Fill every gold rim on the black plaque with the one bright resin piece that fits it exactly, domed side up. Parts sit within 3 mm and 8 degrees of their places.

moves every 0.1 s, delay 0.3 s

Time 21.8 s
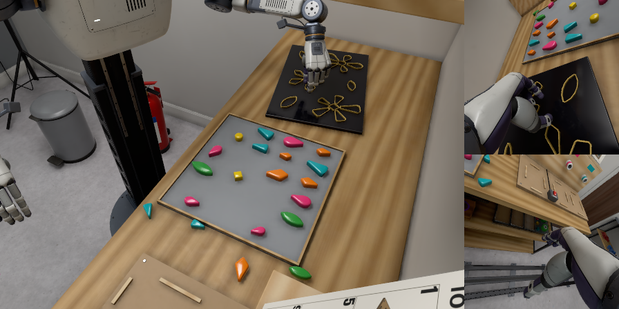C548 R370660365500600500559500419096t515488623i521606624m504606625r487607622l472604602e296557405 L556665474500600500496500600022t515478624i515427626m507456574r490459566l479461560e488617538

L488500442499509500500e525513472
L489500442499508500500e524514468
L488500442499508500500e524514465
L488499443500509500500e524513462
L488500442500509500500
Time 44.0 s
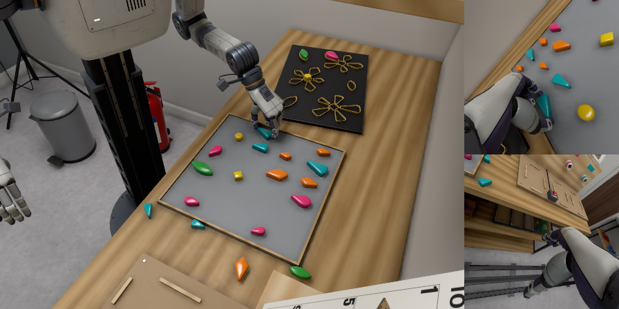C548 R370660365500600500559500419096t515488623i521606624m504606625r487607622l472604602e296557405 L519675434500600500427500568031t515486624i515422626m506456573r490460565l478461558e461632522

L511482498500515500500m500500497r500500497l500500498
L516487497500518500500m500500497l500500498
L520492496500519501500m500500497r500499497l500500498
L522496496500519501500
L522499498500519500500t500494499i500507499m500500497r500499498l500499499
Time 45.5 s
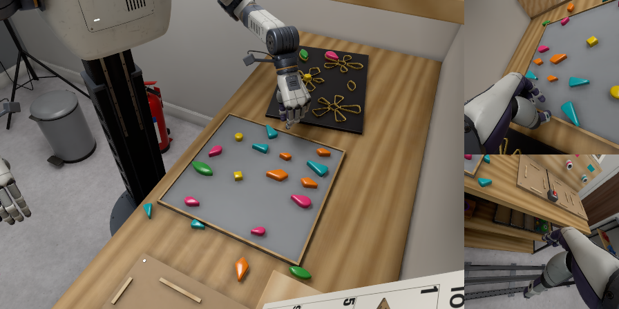C548 R370660365500600500559500419096t515488623i521606624m504606625r487607622l472604602e296557405 L534664431500600500471500596008t515470624i515437626m506456574r490460566l479461559e500620531

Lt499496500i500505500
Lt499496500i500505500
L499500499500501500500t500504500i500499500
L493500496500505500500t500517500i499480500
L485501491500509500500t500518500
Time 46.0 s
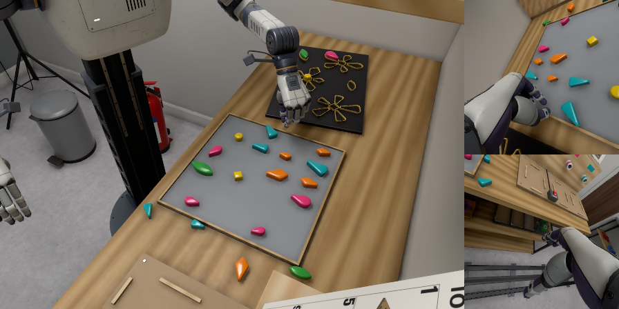C548 R370660365500600500559500419096t515488623i521606624m504606625r487607622l472604602e296557405 L534664431500600500470500596000t515465624i516445626m506456574r490460566l479461559e500620531

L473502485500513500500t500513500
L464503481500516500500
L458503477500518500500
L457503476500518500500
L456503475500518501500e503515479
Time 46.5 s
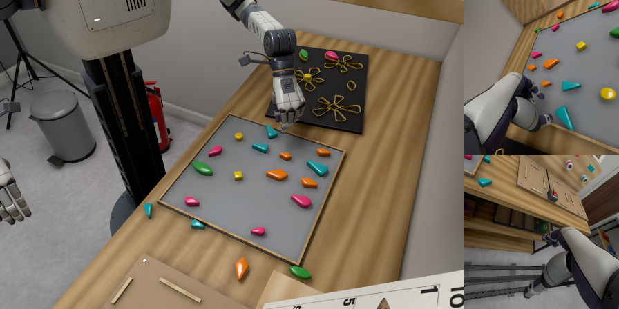C548 R370660365500600500559500419096t515488623i521606624m504606625r487607622l472604602e296557405 L528665428500600500481500598023t515479625i515427626m506456574r490460566l479461559e502620530

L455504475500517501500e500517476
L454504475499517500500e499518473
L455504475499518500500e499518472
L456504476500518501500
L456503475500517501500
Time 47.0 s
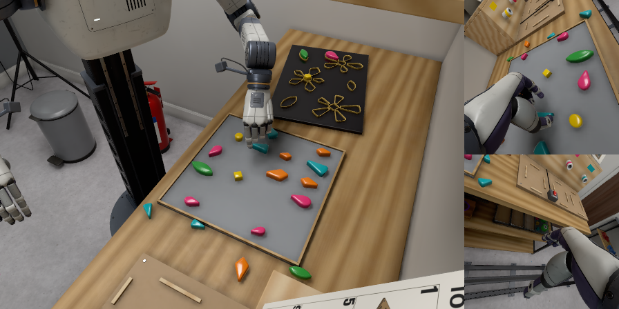C548 R370660365500600500559500419096t515488623i521606624m504606625r487607622l472604602e296557405 L505666416500600501513499599025t515481624i515426626m506456574r490460566l479461559e504626521

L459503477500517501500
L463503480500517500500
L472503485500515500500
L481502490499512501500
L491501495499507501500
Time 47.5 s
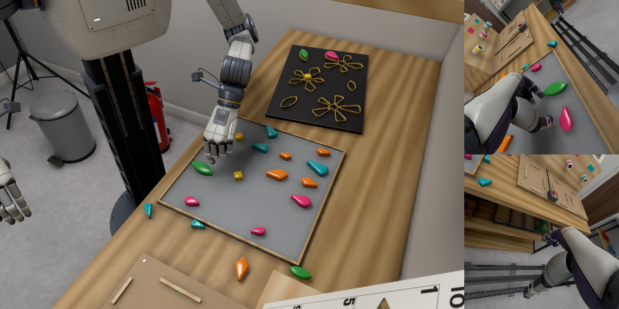C548 R370660365500600500559500419096t515488623i521606624m504606625r487607622l472604602e296557405 L482668404500600500543499590025t515481624i515426626m506456574r490460566l479461559e503635504

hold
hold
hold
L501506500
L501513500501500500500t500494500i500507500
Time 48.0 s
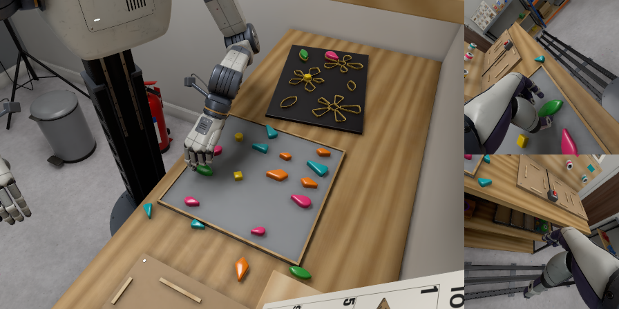C548 R370660365500600500559500419096t515488623i521606624m504606625r487607622l472604602e296557405 L474669399500600500558500581025t515481624i515426626m506456574r490460566l479461559e504637496

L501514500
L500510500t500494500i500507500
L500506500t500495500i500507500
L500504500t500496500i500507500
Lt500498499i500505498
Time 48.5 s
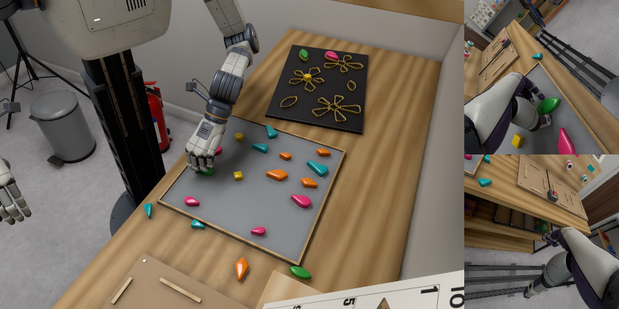C548 R370660365500600500559500419096t515488623i521606624m504606625r487607622l472604602e296557405 L474673399500600500558500581017t515476625i515432626m506456574r490460566l479461559e503637497

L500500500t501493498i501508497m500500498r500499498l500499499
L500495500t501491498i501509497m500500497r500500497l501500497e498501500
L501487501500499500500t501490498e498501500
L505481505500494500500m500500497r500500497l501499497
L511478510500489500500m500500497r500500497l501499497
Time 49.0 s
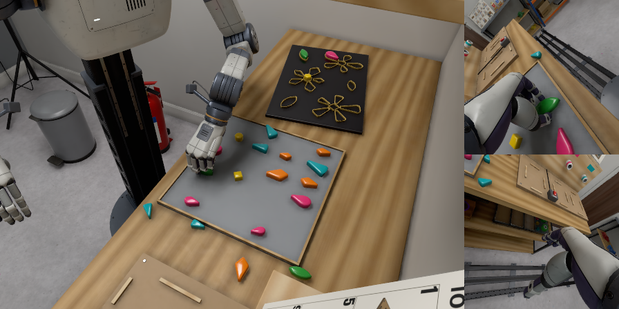C548 R370660365500600500559500419096t515488623i521606624m504606625r487607622l472604602e296557405 L474675399500600501558499581015t515475624i515435625m506456574r490460565l478461559e503637497

L522482520500484500500m500500497
L532487529500481500500m500500497r500500497l500500498
L538492536500480500500
L540495538500480500500t500491498m500500497r500499497l500500498e497475550
L541498540500480500500e493472550
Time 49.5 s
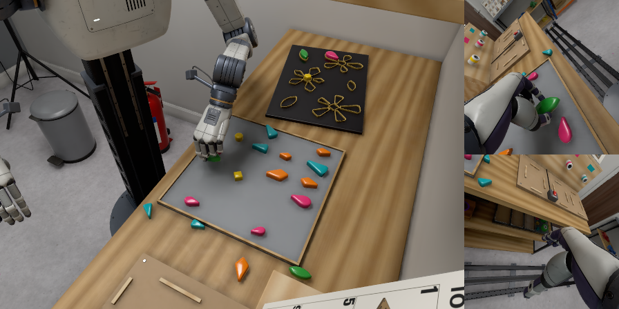C548 R370660365500600500559500419096t515488623i521606624m504606625r487607622l472604602e296557405 L481665405500600500543500590014t515475624i515435626m506456569r490460561l479460554e503636503

L540500540500480499500m500500497l500499498
L540501541500480499500m500500497r499499498
L540501542501480500500
L540500543501480500500e478470535
L539500543500479499500m500499499r500498499l500499500
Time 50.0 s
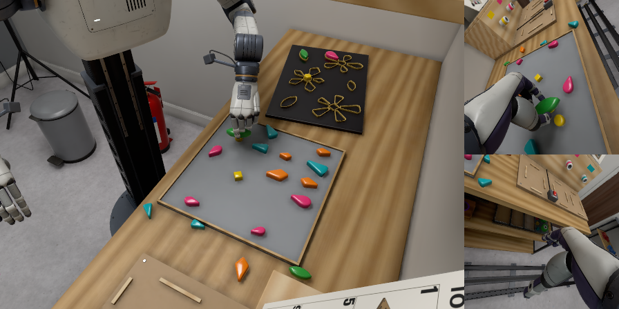C548 R370660365500600500559500419096t515488623i521606624m504606625r487607622l472604602e296557405 L501664425500600500508500600014t515475624i515435626m507456565r490459557l479460552e501622528

L537501544500479499500
L537501545501480499500
L537502544501480500500
L537504544500479500500e470492510
L534508542500479499500e462507500
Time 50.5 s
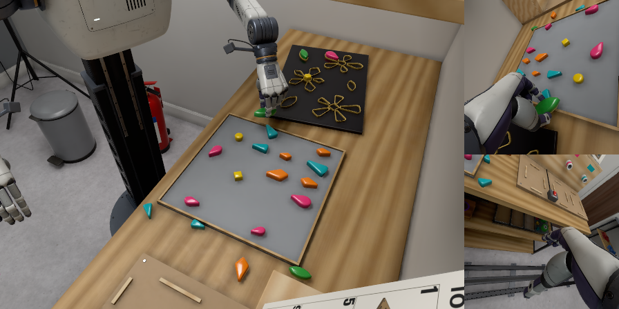C548 R370660365500600500559500419096t515488623i521606624m504606625r487607622l472604602e296557405 L522664446500600500472500596015t515475624i515435626m507455563r490457556l478458551e491607546

L529509538501480499500e464514494
L520509528501483500500e474514492
L513508518501487500500
L507506508500492500500
hold
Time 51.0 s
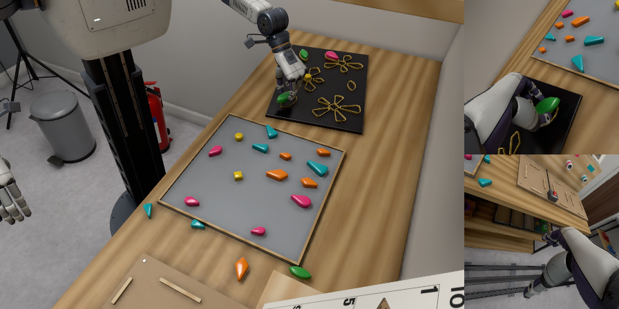C548 R370660365500600500559500419096t515488623i521606624m504606625r487607622l472604602e296557405 L539666467500600500441500580015t515475624i515435626m507455563r490457556l478458551e475605550

L500500500
hold
hold
L501505499
L501509498
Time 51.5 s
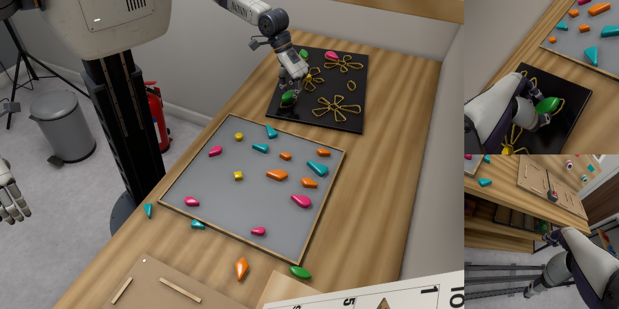C548 R370660365500600500559500419096t515488623i521606624m504606625r487607622l472604602e296557405 L541668470500600500433500574015t515475624i515435626m507455563r490457556l478458551e471608548

L501510499
L500508500
L500506500
L500505500
hold
